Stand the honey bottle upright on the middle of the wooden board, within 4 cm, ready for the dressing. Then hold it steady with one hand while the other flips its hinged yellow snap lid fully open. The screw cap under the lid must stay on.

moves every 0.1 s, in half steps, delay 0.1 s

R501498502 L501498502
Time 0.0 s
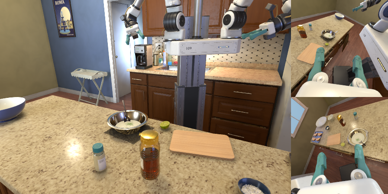C519 R486506498517557420405531502072e527417526 L612506462408538511511499599072e643425504

R501504479499500503500
R500514445500500504500
R499522416501500506500
R499526402500500509500
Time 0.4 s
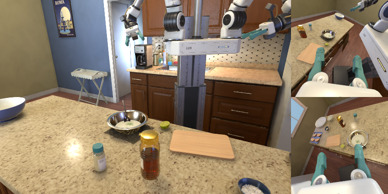C519 R486508490516557420404529501072e526417524 L612505462408538511511499599072e643425504

R502528399500500509500
R505530400500500509500
R508530401498500510500
R510530402498500510500
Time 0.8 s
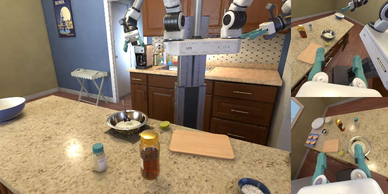C519 R486515468514558420403523501072e524420515 L612505462408538511511499599072e643425504

R511532404500500509500
R513532403500502509500
R517534403500502509500
R520536404500500509500
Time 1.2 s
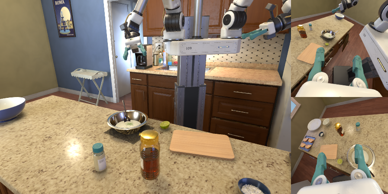C519 R489522447510559420402517501072e524425502 L612505462408538511511499599072e643425505

R521536405500500509500
R524538406500500509500
R526540407500500509500
R524542408500500509500
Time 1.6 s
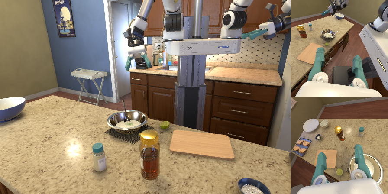C519 R493531426507560420401511500072e525432490 L612505462408538511511499599072e643425505

R525544410500500509500
R528546411500500509500
R528546415500500509500
R523548420500500509500
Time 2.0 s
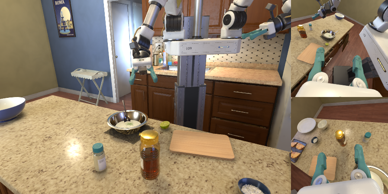C519 R498541406504561421400506499072e528443479 L612505462408538511511499599072e643425505

R519546429500500509500
R514542438
R507528459500500504500
R503512483
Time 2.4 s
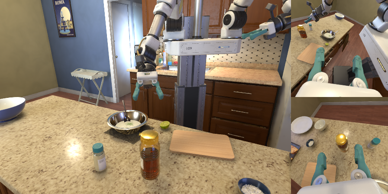C519 R502551391502562421400501499072e530456471 L612506462408538511511499599072e643425505

hold
hold
hold
hold
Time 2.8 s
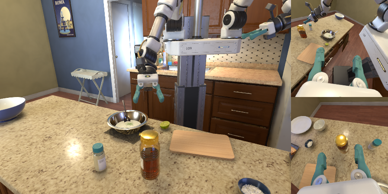C519 R502552390501561421400500499072e531458470 L612505462408538511511499599072e643425505

R499498503 L501500502
R500496504
hold
hold
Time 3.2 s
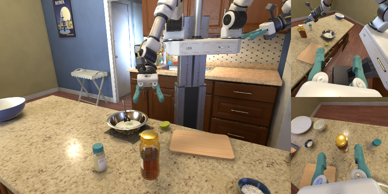C519 R502551390501562421400500499072e531458470 L612506462408538511511499599072e643425505

hold
hold
R501502502 L501502502
R501514502e496516500 L501514502e501516497
R501528502e496530502 L501528502e500532500
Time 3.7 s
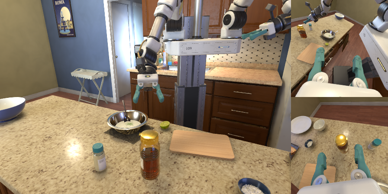C519 R502552390501561421400500499072e531458470 L612506462408538511511499599072e643425504

R501540502e498544501 L501542502e499544498
R501550502e501552497 L501550502e501548493
R501550502e500552496 L501550502e504548494
R501546502e499548498 L501546502e503546496
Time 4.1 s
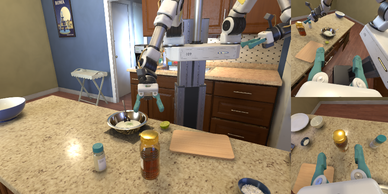C519 R502562390501562421400500499072e530467470 L612516462408538511511499599072e643433504

R501538502e500542500 L500540504e500544500
R502540504e500544500 L500540504e499544498
R502538504e500542500 L502540504e499542498
R499536503e500542500 L501538502e501542497
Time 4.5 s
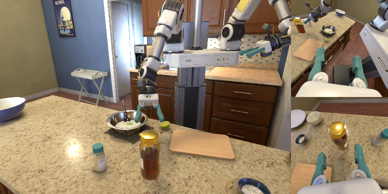C519 R502572390501562421400500499072e530476470 L612526462408538511511499599072e644443504

R501536502e500540500 L501538502e500542500
R501538502e500542500 L501538502e500542500
R501530502e501536502 L501532502e498540505
R501516502e499524503 L499518503e498528505
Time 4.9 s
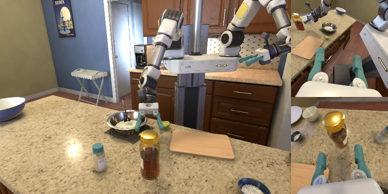C519 R502580390501562421400500499072e530485470 L612534462408538511511499599072e644452504

hold
hold
hold
hold
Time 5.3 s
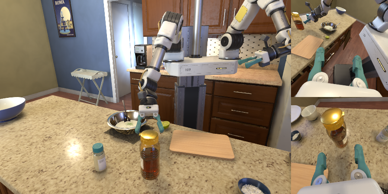C519 R502581390501561421400500499072e530488471 L612535462408538511511499599072e643455505

hold
R500518478
R499538452 L502498504
R498542441
R499534443
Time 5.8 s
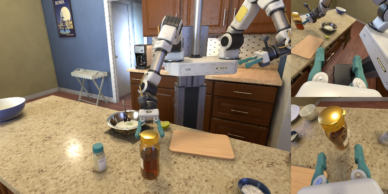C519 R502585385501562421400500499072e529494469 L612535462408538511511499599072e643455505

R500526449
R500518458
R500510469
R501504475
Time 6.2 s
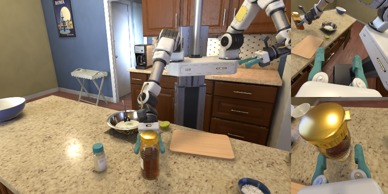C519 R501592374501562421400500499072e526507467 L612535462408538511511499599072e643455505

R500500487 L501500502
hold
R501498502
R501498502500500500460
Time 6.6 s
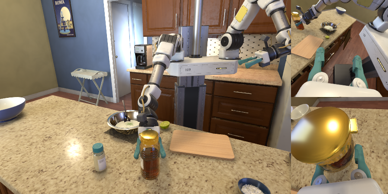C519 R502593370501562421400500499072e526511467 L612536462408538511511499599072e643455505

R502498504500500500460
R500498504500500500460
hold
R499498503500500500460
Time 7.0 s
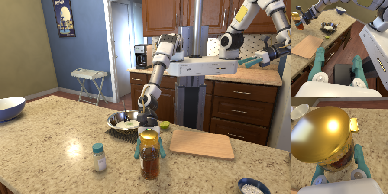C519 R502593370501562421400500499067e526511467 L612536462408538511511499599072e643455505

R501498502500500500490
R501498502500500500490
R501498502500500500490
hold
hold
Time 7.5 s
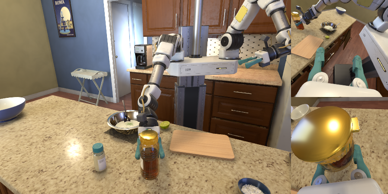C519 R502593370501562421400500498064e526511467 L612536462408538511511499599072e643455505

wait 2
R506478508500502500500
R516458515
R538444528498508501500
R559446545498514501500
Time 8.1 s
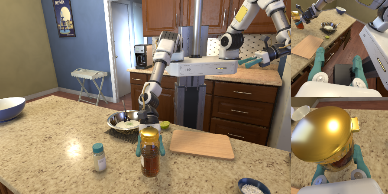C519 R503590371501562422400500500064e527506467 L611536461408538511511499599072e643455505

R576456556500516500500
R582470560500518500500
R582482560500518500500
R583486562500518500500
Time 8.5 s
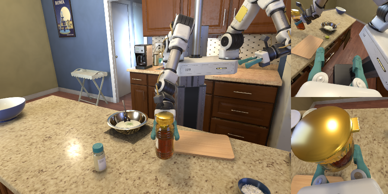C519 R517582382492562422401500511064e545490469 L612536462408538511511499599072e643455505

R583492562498518501500
R581496563498520501500
R581502563498520501500
R577506558498518501500e594514552
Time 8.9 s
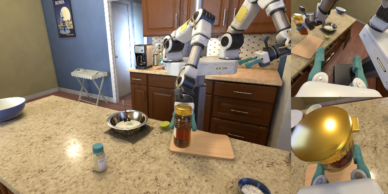C519 R534581395481562424403500524064e569487476 L612536462408538511511499599072e643455505

R570512553500516500500e583524551
R558518545500512500500e573532549
R544524536498510501500e559542540
R533526526497508499500e543540530
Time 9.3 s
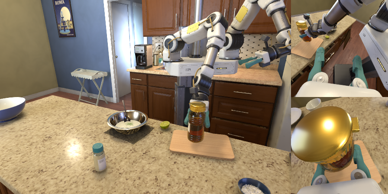C519 R549584406472562427406500535064e587491487 L612536462408538511511499599072e643455505

R519526515
R507520510500500500500
R503510505
hold
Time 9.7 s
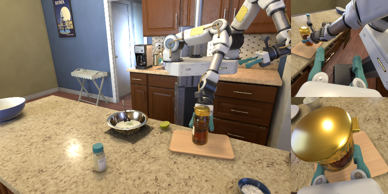C519 R553590409469562427408500539064e593498491 L612536462408538511511499599072e643455505

hold
hold
R499502503500500500510
hold
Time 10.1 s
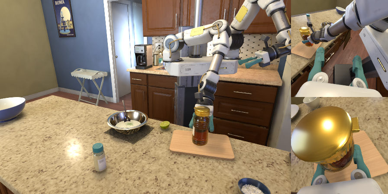C519 R553590410470561427408500539064e594498491 L612536462408538511511499599072e643455504

hold
hold
hold
R498498501
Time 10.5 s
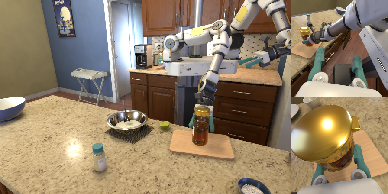C519 R553590410470561427408500539072e594498491 L612536462408538511511499599072e643455504

R500496504502500499500 L496500500500498500500
R504492522507494497500 L483514488500490500500
R508486540513488494500 L469530477500480500500
R506484544515478495500 L459538471499474503500
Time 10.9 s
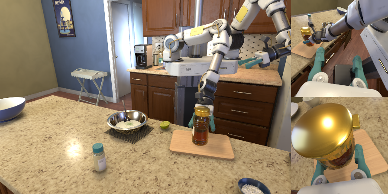C519 R554590411471563428407500537072e593496491 L611537460408538508508499600072e643455504

R499484540516468497500 L457540467499472503500
R494482534514462498500 L457540465498470501500
R489482532512462497460 L457542465498470501500
R482480527504462498460 L457542465500470500500
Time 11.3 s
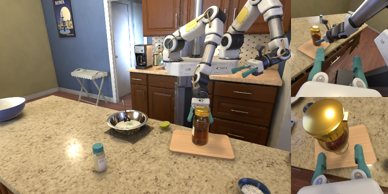C519 R555587420487571431401499517072e582481488 L602546453407536490489499599072e643459498

R477478522495460498460e437470480 L457540465500470500500
R476478514488462497500 L457540467498470501500
R477480507480468496460 L457540467498470501500
R478482504473472495460 L457538467498470501500
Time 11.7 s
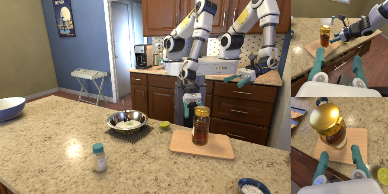C519 R551582424507570429401500489046e569475484 L593555445411535471469499595072e642464492

R480482501470474492468 L457538467499470503500e452530465
R481484498469476491500 L458538469499470503500e402528467
R480486496468478489500 L456538468497470499500e382528477
R479486494465478488500 L453536467497470499500e389532487
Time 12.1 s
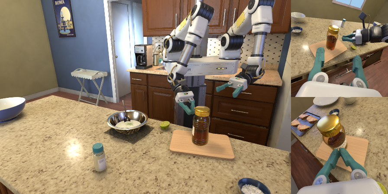C519 R547579424525554419404500471000e564480478 L584563438418533453450498586072e632471485

R483486493467478487500 L454534469498470501500e403536493
R486486494468478484500 L454534469498470501500e413538500
R486486494468478484500 L455532471497470499500e422538504
R485488492470478484500 L454530473497470499500e427538511
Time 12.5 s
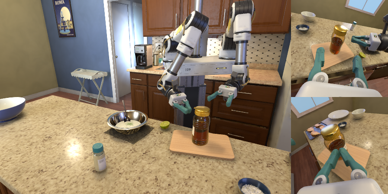C519 R543576422542531415410500456000e557490470 L574571431430533437433499574072e611478483

R484486490472476483500 L454528473498472501500e431538513
R483486488474472484500 L456524477498474501500e437536517
R483488488479474484500 L463518483498478501500e447530519
R489492492487482491500 L479510493498486501500e467518514
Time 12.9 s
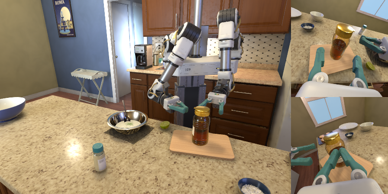C519 R539574419560507420420500440000e548502466 L565577424443532424420500560072e597485486

L493502499
hold
hold
hold
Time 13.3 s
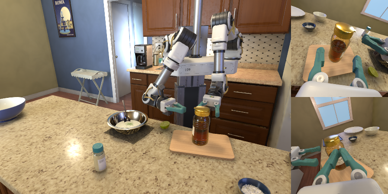C519 R538573418566500425425500434000e545506465 L561579423448531421416500555072e593488487

hold
L502496504
L502494504
hold
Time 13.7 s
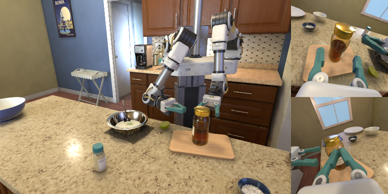C519 R538573418566500425425500434000e545506465 L561579423448531421416500555072e593488487

hold
hold
L492518484500498500500e479528503
L482536467e461554508
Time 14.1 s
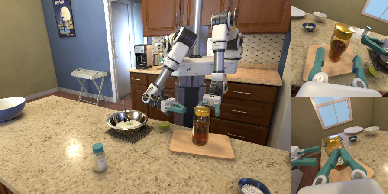C519 R538573418566500425425500434000e545506465 L561579423448531420416500555072e593487488

L474540459500498500500e458558514
L474530459500496500500e464556513
L478522464e471546514
R504498503499500498500 L482514471e478542510
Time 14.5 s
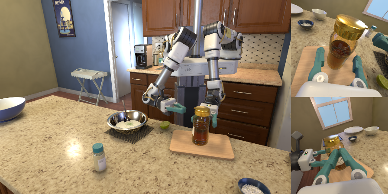C519 R538573418566500425425500434000e545506465 L555587414449531420415500553072e585499490

L485510478e487532506
R502498504500500500500 L489506483e491526504
hold
L500500500
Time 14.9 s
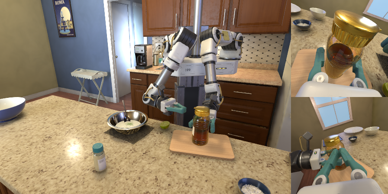C519 R538573418566500425425500434000e545506465 L552589409449531419415500553072e582505491

hold
L503498501500500500460
L503498501500500500460
L501496502500500500460
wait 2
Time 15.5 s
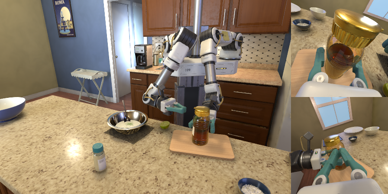C519 R538573418566500425425500434000e545506465 L552589409450531419415500553071e582506492

L504498503500500500490
L504498503500500500490
L504498503500500500490
hold
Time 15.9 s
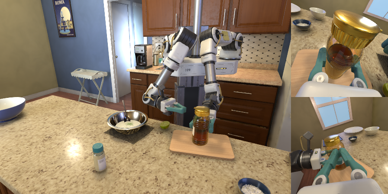C519 R538573418566500425425500434000e545506465 L552589409450531419415500553062e582506492

hold
hold
hold
R520498490
R535498481
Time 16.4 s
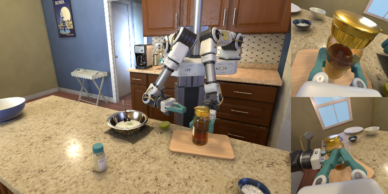C519 R538573418566500425425500434000e545506465 L552589409450531419415500553062e582506492

R539498479 L503502501
R533498482500500500500 Le492512506
R524498486 L503506501
R516496492 L503510501e489518510
